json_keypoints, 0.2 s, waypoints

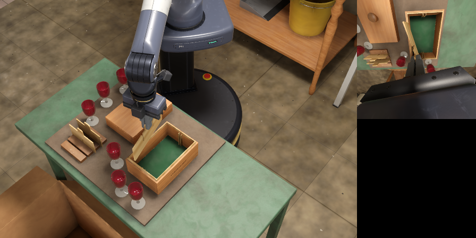R 613 -212 210, 2 -2 -100, 61 80 0, 2. Base. Camera 1408 -242 1260, -60 9 -79, 18 98 -2
{"arm": {"points": [610.8, -209.9, 329.5, 606.5, -221.0, 209.6, 619.8, -203.6, 209.5]}, "base": [0.0, 0.0, 0.000]}

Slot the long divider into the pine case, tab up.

{"arm": {"points": [620.3, -182.3, 315.6, 615.9, -192.2, 195.7, 630.3, -178.3, 195.7]}, "base": [0.0, -0.2, 0.000]}
